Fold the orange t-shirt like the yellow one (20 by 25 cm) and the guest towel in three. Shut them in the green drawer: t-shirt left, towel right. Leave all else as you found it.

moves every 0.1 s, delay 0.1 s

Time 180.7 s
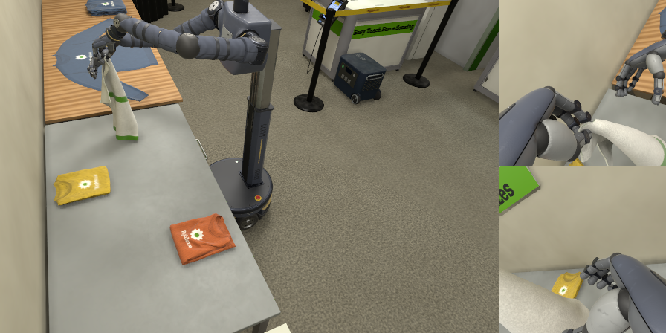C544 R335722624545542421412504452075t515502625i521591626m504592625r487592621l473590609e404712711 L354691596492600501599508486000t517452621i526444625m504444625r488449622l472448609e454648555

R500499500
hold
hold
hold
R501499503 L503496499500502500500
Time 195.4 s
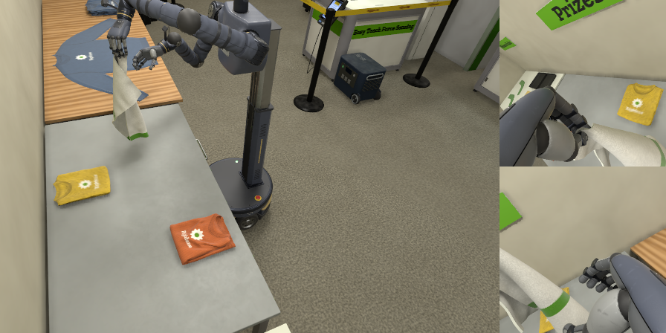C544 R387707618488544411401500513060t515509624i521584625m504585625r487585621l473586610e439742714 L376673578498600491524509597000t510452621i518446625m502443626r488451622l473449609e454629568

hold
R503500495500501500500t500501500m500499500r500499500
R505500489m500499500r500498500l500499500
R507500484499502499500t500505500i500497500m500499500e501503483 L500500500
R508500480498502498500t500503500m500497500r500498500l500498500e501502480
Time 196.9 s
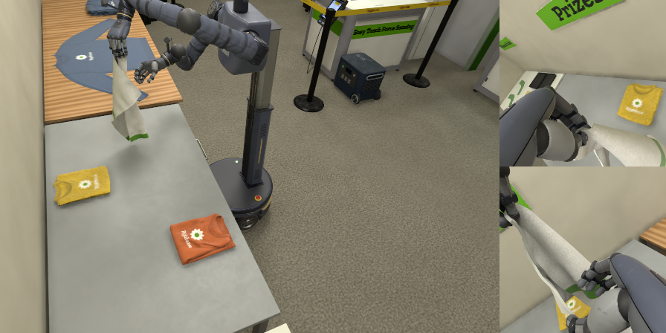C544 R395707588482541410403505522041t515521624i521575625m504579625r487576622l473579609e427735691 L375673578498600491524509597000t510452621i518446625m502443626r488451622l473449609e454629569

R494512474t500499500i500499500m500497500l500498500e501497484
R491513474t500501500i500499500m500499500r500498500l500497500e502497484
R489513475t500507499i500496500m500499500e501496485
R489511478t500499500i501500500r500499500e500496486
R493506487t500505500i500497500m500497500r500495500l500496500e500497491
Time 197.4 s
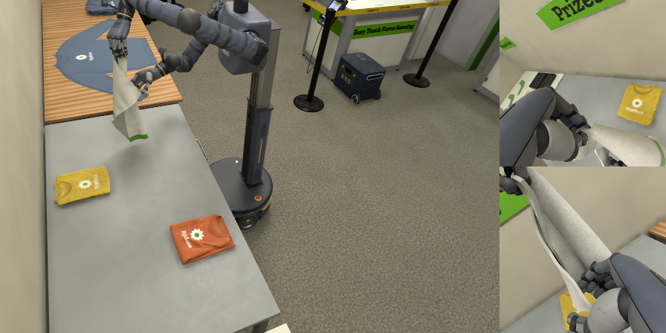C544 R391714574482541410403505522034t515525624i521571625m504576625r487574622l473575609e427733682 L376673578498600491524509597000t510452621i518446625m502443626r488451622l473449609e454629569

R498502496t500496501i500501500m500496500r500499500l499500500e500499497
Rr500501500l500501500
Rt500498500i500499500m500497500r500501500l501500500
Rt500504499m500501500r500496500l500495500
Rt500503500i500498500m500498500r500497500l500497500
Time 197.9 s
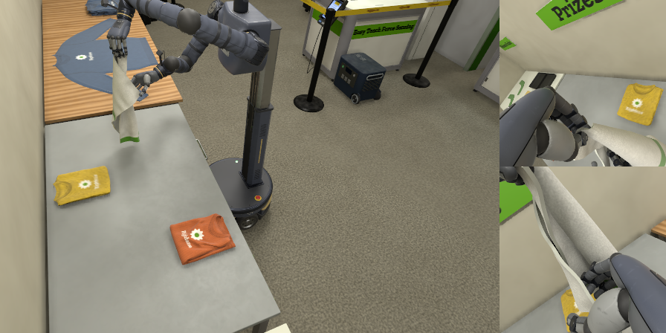C544 R390715572482541410403505522034t515523624i521571625m504572625r487572622l473574609e427732680 L376673579498600491524509597000t510452621i518446625m502443626r488451622l473449609e454629569

Rt500504500m500499500r500496500l500496500
Rt501510498i500495499m500496499r500497500
Rt500501500i500499500m499500500
Rt500505499i500497500m500498500r500498500l500498500
Rt499496501i500499501m500498501r501500500l500500499
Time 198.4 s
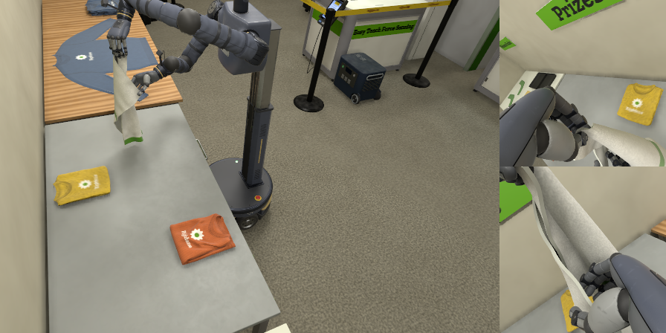C544 R390715572482541410403505522024t516530623i521568625m504570625r487566622l473569609e427732680 L375673578498600491524509597000t510452621i518446625m502443626r488451622l473449609e454629569

Rt500502500i500499500m500499500r500498500l500498500
Rt501509498i500495499m500498499r500497500l500498500
Rt500498500i500499500m500498500l500497500
Rt500501500i500498500r500497500l500497500
Rt499495502r500501500l500501500
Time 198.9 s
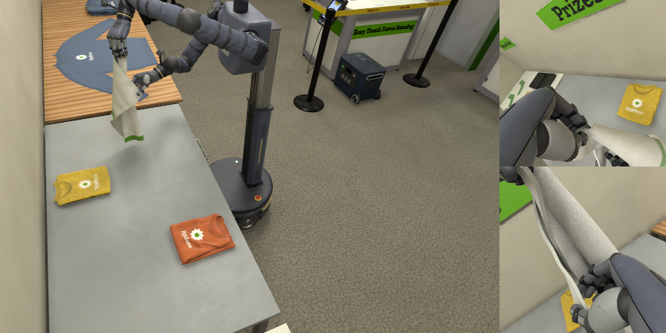C544 R390715571482541410403505522018t516533623i521564625m504567625r488563622l472565609e427732680 L375673578498600491524509597000t510452621i518446625m502443626r488451622l473449609e454629569

Rt500501500r500498500l500498500
Rt501509498i500495499m500497499l500497500
Rt500501500i500501500m500499500l500498500
Rt500504499i500498500m500499500r500499500l500499500
Rt499497502i500499501m500496501l500501500
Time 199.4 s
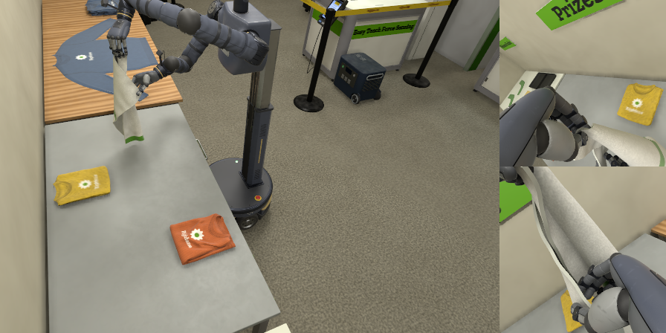C544 R390715572482541410403505522013t516535623i521562625m504565625r488561622l472563609e427732680 L375673578498600491524509597000t510452621i518446625m502443626r488451622l473449609e454629569

Rt500502500i500499500m500499500r500499500l500499500
Rt501512496i500494498m500496499r500498500l500497500
Rt502521492i499489496m500494498r500496500l500496500
Rt502519492i499490497m500494498
Rt502519491i499489496m500495498
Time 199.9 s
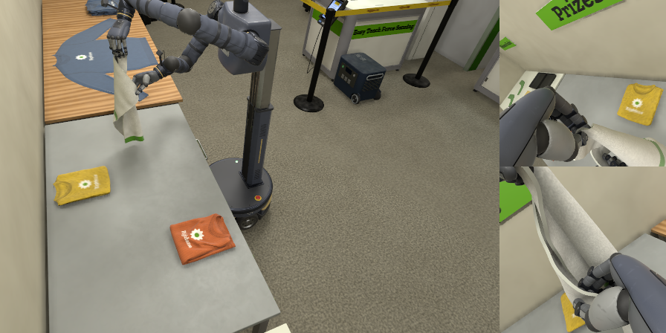C544 R390715572482541410403505522000t516543621i521558624m504559624r488558622l472560609e427732680 L375673578498600491524509597000t510452621i518446625m502443626r488451622l473449609e454629569

Rt503522489i500486495m501495498l500499500
Rt503523489m501494498r500499500
Rt503523488i500485494l500499500
Rt503524488i499484494m500493497r500498500l500498500
Rm500492497
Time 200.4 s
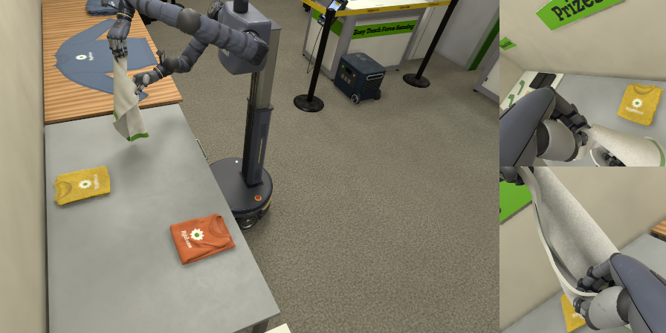C544 R390715572482541410403505522000t516545622i522558624m505559624r488556622l472558609e427732680 L375673578498600491524509597000t510452621i518446625m502443626r488451622l473449609e454629569

hold
Rt503524487i498483493r500499500l501499500
Rm500491496
Rr500499500l500499500
hold
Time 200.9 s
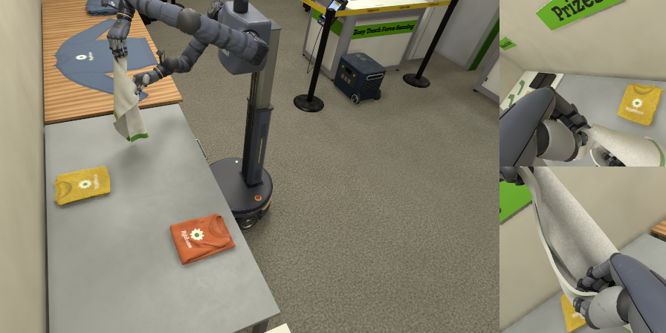C544 R390715572482541410403505522000t516545622i522558625m504559625r488554622l473556609e427732680 L375673578498600491524509597000t510452621i518446625m502443626r488451622l473449609e454629569

hold
hold
hold
hold
hold
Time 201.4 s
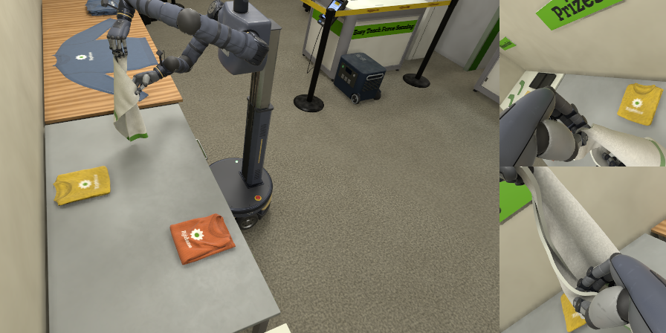C544 R390715572482541410403505522000t516545622i522558625m504558625r488553622l472555609e427732680 L375673578498600491524509597000t510452621i518446625m502443626r488451622l473449609e454629569

hold
hold
hold
hold
hold
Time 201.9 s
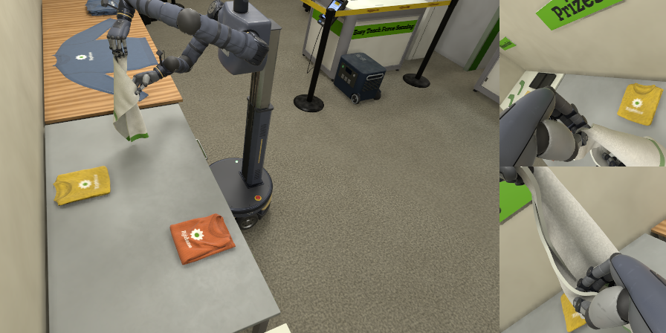C544 R390715572482541410403505522000t516545622i522558625m504558625r488553622l472555609e427732680 L375673578498600491524509597000t510452621i518446625m502443626r488451622l473449609e454629569

hold
hold
hold
hold
hold
hold
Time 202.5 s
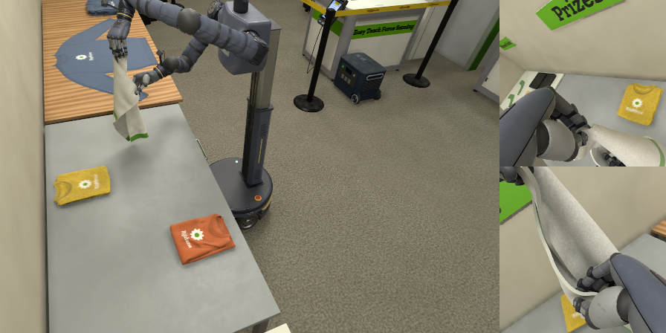C544 R390715572482541410403505522000t516545622i522558625m504558625r488553622l472555609e427732680 L375673578498600491524509597000t510452621i518446625m502443626r488451622l473449609e454629569

hold
L500500500t508478488m502511495
L500501500t507487494i502512495m502508496r500497500l499497500
L500503500t505502501i502502499m502503499r500493500l499493500
L500503500t504512503i501496500m502499499r500490500l500491500
L500503500t503514503i499494500m502498498r500492500l500493500
L500502500501500500500t505514503m502500498l500496500
L500502500t504512501i499493500m501496499r500496500l500495500
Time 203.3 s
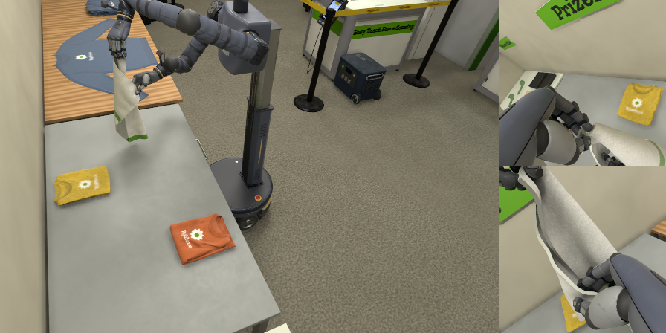C544 R390715572482541410403505522000t516545622i522558625m504558625r488553622l472555609e427732680 L375674578498600491524509597005t513462623i521443625m504441625r488442621l472440609e454630568

L500502500t501505500i500495500r500496500l500495500
L499502499t499502500i500496500m500495501r500495500l500495500
Lt499502500i501496500m499495501r500494500l500495500
L499501500t499502500
Lt499503500i500497500m500496500r500496500l500496500
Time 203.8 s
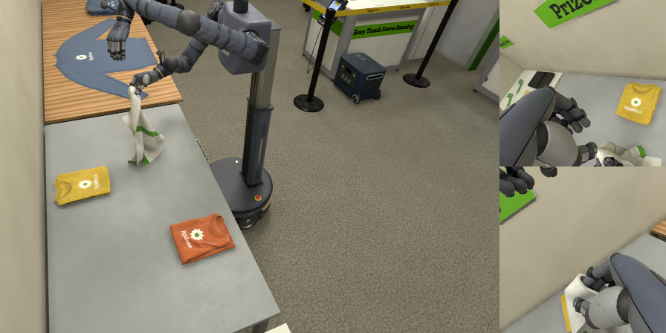C544 R390715572482541410403505522000t516545622i522558625m504558625r488553622l472555609e427732680 L375675578498600492524508597022t516472624i521435625m504435625r488435621l472433609e453631568

L499500500t500503500i500497500m500497500r500497500l500496500
L499499499t500504500i500497500m500497500r500497500l500496500
R499498501 L500498496500503500500t500504500i500496500m500496500r500496500l500496500
R498497502502499499500 L501496493500506500500t500504500
R497496504504498499500 L503492487500510500500t500505500i500495500m500495500r500496500l500496500
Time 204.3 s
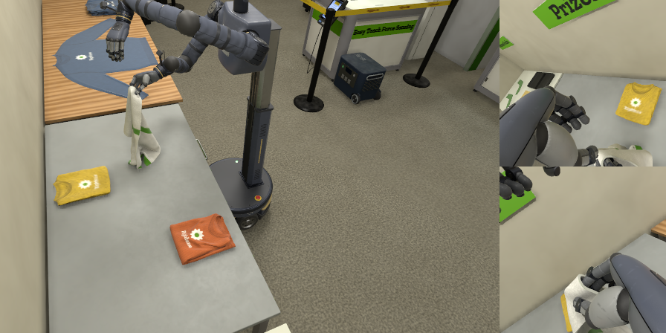C544 R389715572482541410403505522000t516545622i522558625m504558625r488553622l472555609e427732680 L374675577498600492525508596032t515477624i521430625m504429625r488429622l472427609e454631568

R497495505505497499500 L505490483500514500500m500497500r500497500
R495493507506497499500 L507488479500517500500t500505500i500495500m500495500r500495500l500495500e523492473
R494492508507496499500 L507488477500518500500m500497500e525494471
R494491509507495499500 L508490476500518500500t500504500i500497500m500497500r500496500l501496500e526497470
R493491509508495499500 L509492477500517501500i500498500m500498500r500498500
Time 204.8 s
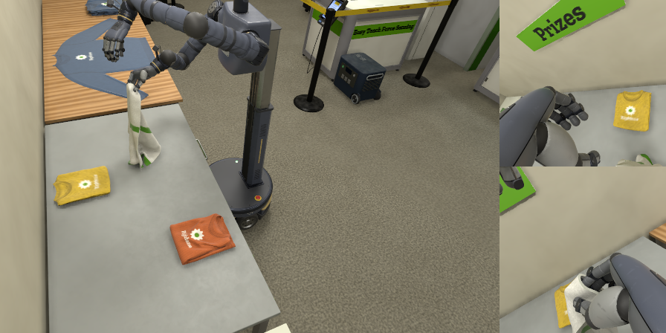C544 R387712575488549414402506517000t516545622i522558625m504558625r488553622l472555609e422729681 L377670568496600492549508587046t515483624i521423625m504423625r488422622l472420609e463628556

R492491509508495500500 L510496479501516501500
R493490509508495500500 L511500480501515500500
R492489510509494500500 L514504479500514500500
R491488510510493500500 L517506479500513500500
R489487511510493500500e480479505 L520509480500513500500
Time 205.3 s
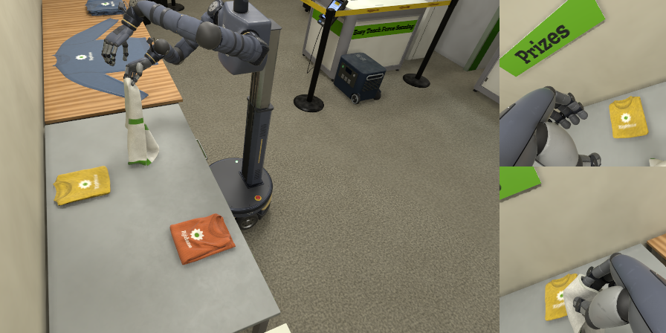C544 R384708580496562422400504508000t516545622i522558625m504558625r488553622l472555609e414722683 L382669557494600494572509569050t515486624i521421625m504421626r488420622l473418609e476630541

R489486512511492501500e476472509 L523511480500513500500
R489484513512491501500e474467511 L524513480501513500500
R488483513512491501500e478469509 L525514481501512500500
R488483513511491502500e483474506 L525515483500512500500
R489483513511491503500e486476505 L525515485500511500500
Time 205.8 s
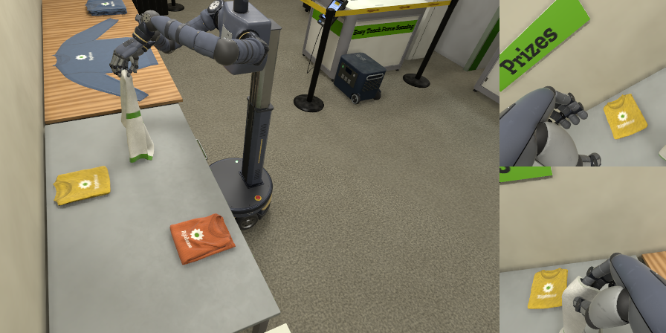C544 R378701587506577436400503494000t517546622i522558625m504558625r488553622l472555609e403708687 L394675546492600496586509550050t515486624i521421625m504421625r488420622l473418609e493638528

R489484513512492503500 L523516487500510500500
R490484513512492503500 L521516489500510499500
R491484512511492504500 L519516492500509499500
R491485512510492504500 L517516494500508499500i500499500m500499500r500499500e522510494
R491486512510492505500 L516516495500508499500e519507496
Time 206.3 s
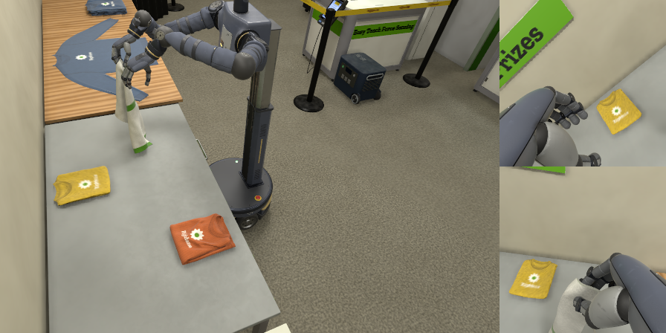C544 R373693594510589455402500479000t517546622i522558625m504558625r488553622l472555609e397696689 L406683539492600497594509532050t515486624i521421625m504421625r488420622l473418609e509647521

R492485511510492505500 L516516494500507499500t500501500i500498500m500499500r500498500l500499500e518510496
R493485511510492505500i498482493 L516518495500507498500i500499500r500499500e517513496
R493485511510492506500 L515520495501507498500t500502500i500498500m500498500r500498500l500498500e516512497
R493485511509492507500t503524487 L515521496501506498500e515510498
R493485510509491507500r500499500l500499500 L514521498501506498500t500503500i500498500m500498500r500498500l500498500
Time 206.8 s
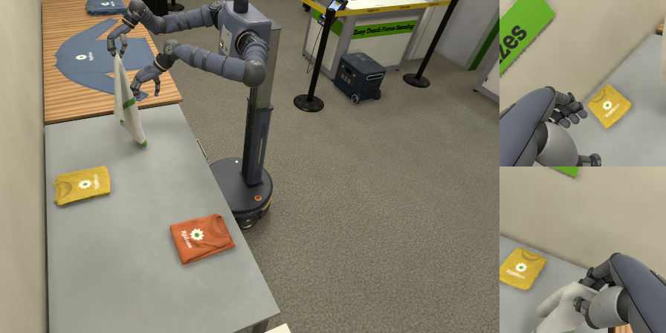C544 R368685601506596473407496464000t516546622i521558625m504558625r488553622l472555609e393685690 L414693537494600499598506519053t515487624i521419625m504419625r488419621l473417609e518652519

R493485511509492506500 L513521500501506497500
R494486511509492506500 L512520500500505497500t500502500i500498500m500498500r500498500l500498500
R495488509508493506500 L510518500500504498500
R496490507506494505500 L509516501500503498500t500501500
R497491505505495505500 L507513502
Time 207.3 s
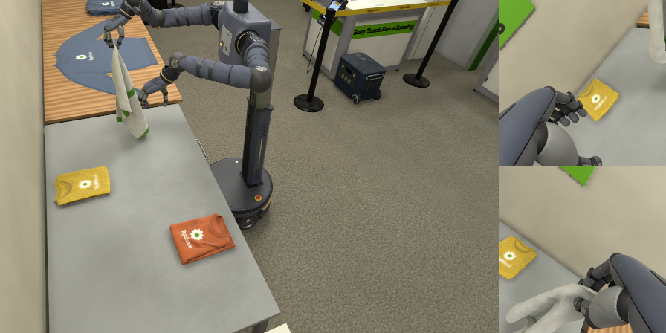C544 R365678607498599489414493450000t516546622i521558625m504558625r488553622l472554609e392677691 L421704536498600500600502510058t515490624i521416625m504416625r488416621l472413609e524657518

R498493505504496504500 L505510502500501499500
L503505501
hold
hold
hold
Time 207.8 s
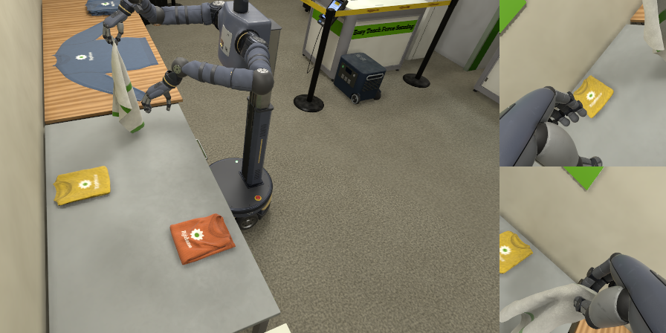C544 R363676609493600495417491445000t516546621i521558625m504558625r488553622l472554609e391674692 L423708537500600500600500508059t515490624i521416625m504416625r488416621l473413609e525658518

hold
hold
hold
hold
hold
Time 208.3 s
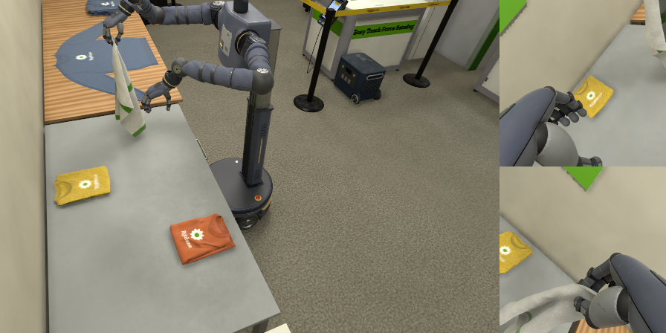C544 R363676609493600495417491445000t516546621i521558625m504558625r488553622l472554609e391674692 L423708537500600500600500508059t515490624i521416625m504416625r488416621l473413609e525658518

hold
hold
hold
hold
hold
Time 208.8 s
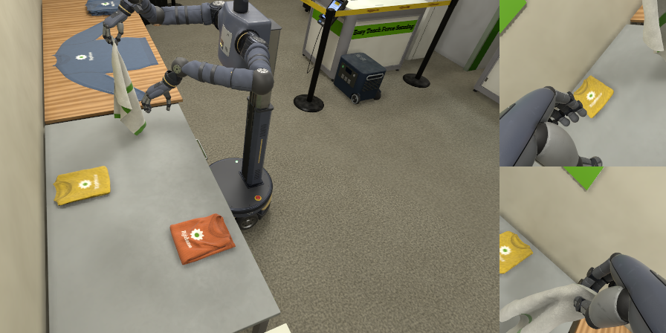C544 R363676609493600495417491445000t516546621i521558625m504558625r488553622l472554609e391674692 L423708537500600500600500508059t515490624i521416625m504416625r488416621l473413609e525658518

hold
hold
hold
hold
hold
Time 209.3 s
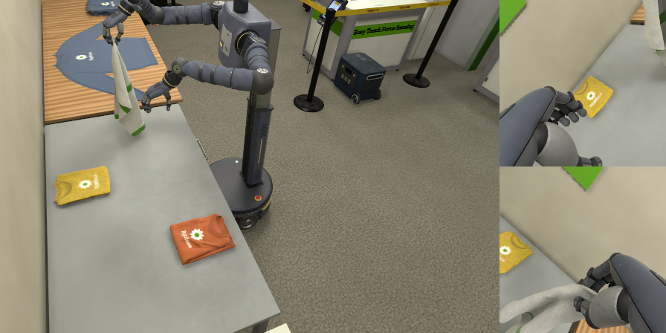C544 R363676609493600495417491445000t516546621i521558625m504558625r488553622l472554609e391674692 L423708537500600500600500508059t515490624i521416625m504416625r488416621l473413609e525658518

hold
hold
hold
hold
hold
